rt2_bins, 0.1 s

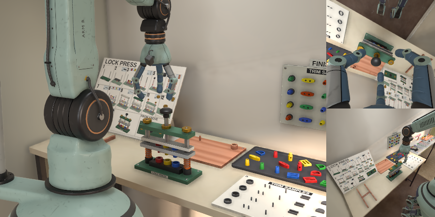R 304 -67 281, 0 0 -100, 34 94 0, 76, tips 0 -47 147, 40 23 146, -40 23 146. Base. Camera -826 -505 610, 89 33 -30, 34 -94 -3

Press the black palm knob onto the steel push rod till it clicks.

0 125 129 129 128 128 128 118 128 128 128 128 128 128 128 128 128 128 128 128
